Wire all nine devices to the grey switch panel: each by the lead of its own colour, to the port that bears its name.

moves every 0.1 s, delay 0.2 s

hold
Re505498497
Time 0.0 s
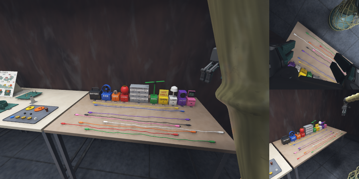C523 R598541376499600500402499479112e519465287 E488523

Re512494491
Re512494491
R500499499
hold
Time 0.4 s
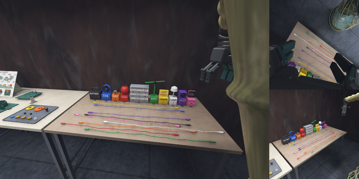C523 R598541376500600500402500479112e522464285 E488523

hold
hold
hold
B502500503
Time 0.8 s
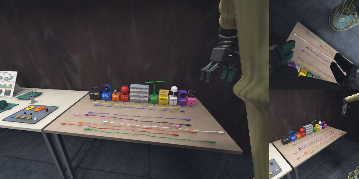C523 R598541376499600500402499479112e523463284 E488523

B508500511
B515500521
R497501503 B521501531
B527501540
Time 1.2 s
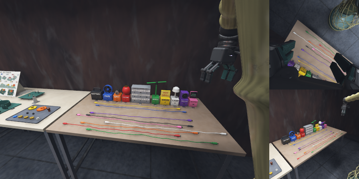C523 R598540376499600500402499479112e524463284 E488523

B534501548
B539502556
B544503564
R497500501 B549503568
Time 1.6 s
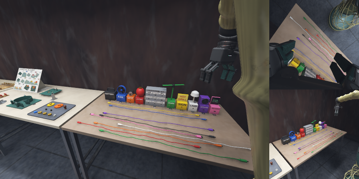C523 R597540377499600500402499479112e525463282 E488523

B552503571
R499499500 B554504577
B555504579
B556504579
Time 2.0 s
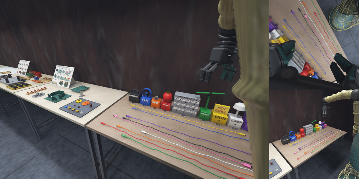C523 R597541377499600500402499479112e525463281 E488523

B556504578
B554504577
B552504574
B549504569
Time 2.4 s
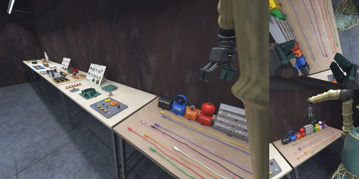C523 R597541377499600500402499479112e525463281 E488523

B546503563
B541503556
B535502550
R500499498 B530502541
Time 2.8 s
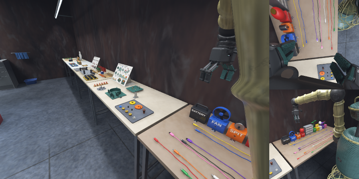C523 R597541377500600499402500479112e525463281 E488523

R501499497 B524502533
B517501523
R502499498 B510501514
R503498497 B503501505
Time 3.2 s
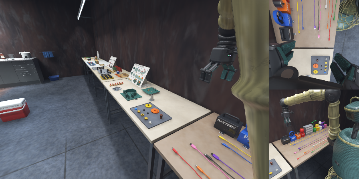C523 R597541376500600499402500479112e524463283 E488523

R501499497 B500501498
B500501490
B500501481
R500500501 B499501472
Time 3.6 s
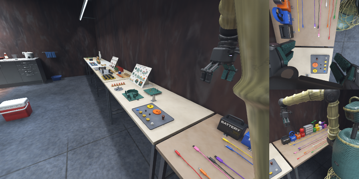C523 R598540376500600500402499479112e523463285 E488523

R502499499 B499501464
R502499498 B500501458
B500501451
B500501443
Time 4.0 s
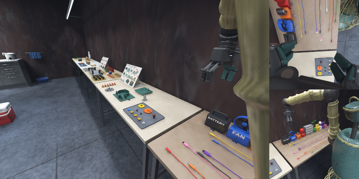C523 R598540376500600500402499479112e522463285 E488523

B500501438
R501499498 B501501433
R500500499 B501501428
B500501424
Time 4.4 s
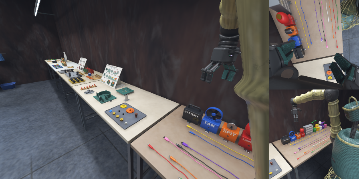C523 R598541376499600500402499479112e522463285 E488523

B500501422
B501501420
B501501418
B501501417
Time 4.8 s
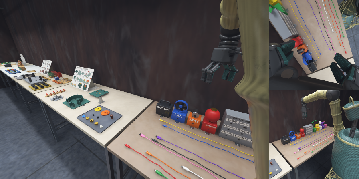C523 R598541376499600500402499479112e522463285 E488523

R501499499 B501501418
B501501418
B501501420
B501501423
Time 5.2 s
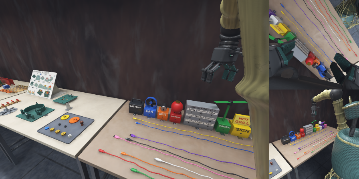C523 R598541376499600500402499479112e522463285 E488523

B501501426
B501502430
R499500500 B501502435
R498500500 B501502441
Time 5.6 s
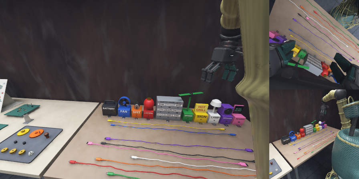C523 R598541376499600500402499479112e522463285 E488523

B501502446
B501502453
R499499500 B501502460
B501502467
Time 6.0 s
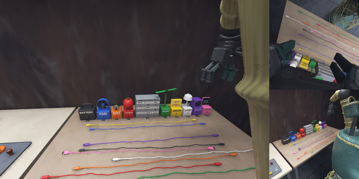C523 R598541376499600500402499479112e523463284 E488523

B501502474
R499500500 B501502482
B501502490
R498500501
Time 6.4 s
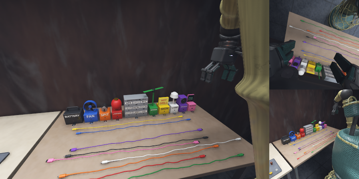C523 R598541376499600500402499479112e523463284 E488523

hold
hold
hold
B500500500
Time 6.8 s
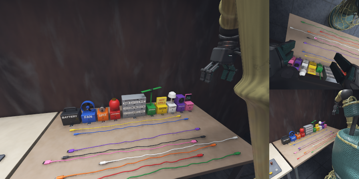C523 R598541376499600500402499479112e524463284 E488523

R499495500e500496500
R499487500e500488500
R500480499e500481500
R500476499e501478499
R500474500e501478499
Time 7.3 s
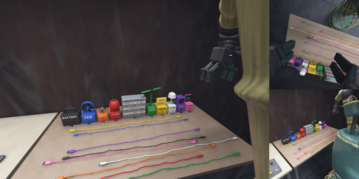C523 R597540376499600500402499479112e523463284 E488523

R499476500e500479500
R499483500e500480501
R500491500e500484502
hold
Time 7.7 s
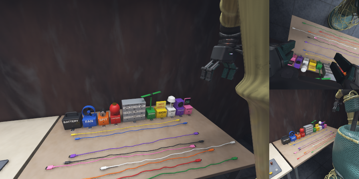C523 R598539376499600500402499479112e524463284 E488523

R500500500
hold
hold
hold
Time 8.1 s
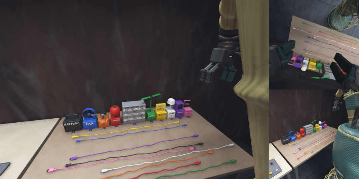C523 R598541376499600500402499479112e524463284 E488523

E500512
E500537
E499565
E499580
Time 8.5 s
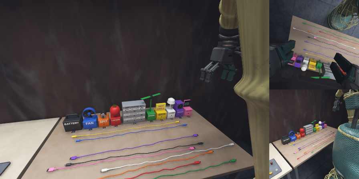C523 R598541376499600500402499479112e524463284 E488523

E499572
hold
hold
hold
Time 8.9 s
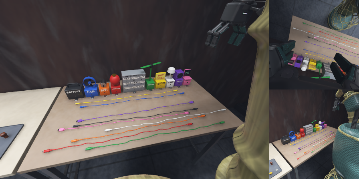C540 R597536378499600500402499479112e523458286 E487540

hold
hold
hold
hold
hold
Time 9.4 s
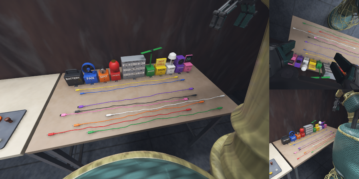C544 R597534379499600500402499479112e523457286 E487544

R500501500500501500500
R502504500500502500500
R503508501499504499500e505500503
R505512502499507499500e509499504
R507516503499509499500e511499505
R508520503499510499500e512500507
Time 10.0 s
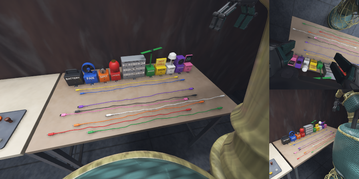C544 R598536379500600499402500482112e524457287 E487544

R509523504499512498500e514500508
R510526504499514498500e516500509
R510529503499516498500e517500511
R510532504499517498500e519501511
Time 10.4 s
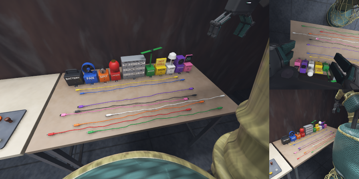C544 R601545381502600497400502498112e530457290 E487544

R510534504499518497500e521501512
R510536503499518497500e522502512
R509538503500519497500e523502513
R508539503501519497500e525503513
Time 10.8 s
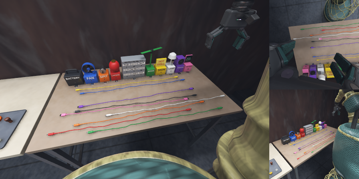C544 R606559383504600494403505523112e538457295 E487544

R507539503501520497500e525504512
R505539502501520497500e526505513
R503539502502519497500e526505512
R502539502502519498500e526506512
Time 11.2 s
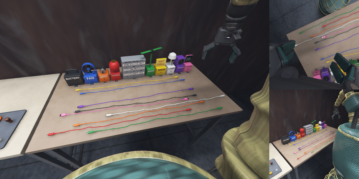C544 R610576384506600493414509550112e549459301 E487544

R500538501503519498500e526507512
R498536501503519499500e525506511
R497534501503518499500e524507511
R496533501503517499500e523508510
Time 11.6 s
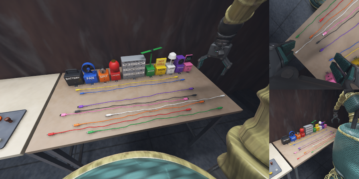C545 R610593385508599493433511573112e560461307 E487544

R495531500504516500500e522507508
R494527500504515501500e521507507
R494524500503514501500e520507506
R493522500503512501500e518507506
